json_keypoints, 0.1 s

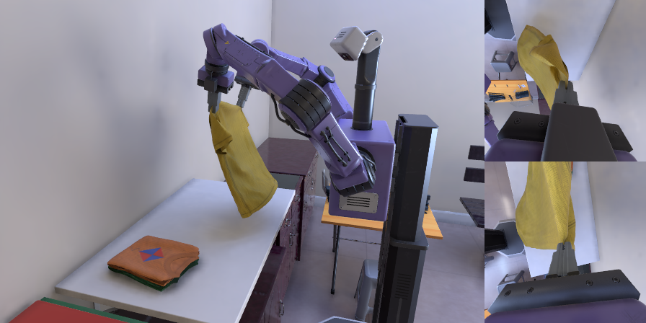R 499 -100 407, 23 34 -91, 97 0 24, 2. L 500 177 435, 22 -34 -91, 97 0 24, 3. Base. Camera 99 1202 610, 28 -91 -30, -96 -29 0
{"right": {"points": [471.0, -141.2, 516.7, 487.9, -100.2, 404.7, 509.2, -100.2, 410.1]}, "left": {"points": [473.2, 217.8, 544.8, 511.1, 177.0, 437.9, 489.1, 177.0, 432.5]}, "base": [0.0, 0.0, 0.000]}

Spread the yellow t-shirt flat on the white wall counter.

{"right": {"points": [394.0, -141.7, 549.9, 414.1, -100.6, 438.5, 433.4, -100.7, 443.8]}, "left": {"points": [397.2, 218.0, 577.9, 437.3, 176.9, 471.9, 415.1, 176.9, 466.0]}, "base": [0.1, 0.0, 0.000]}
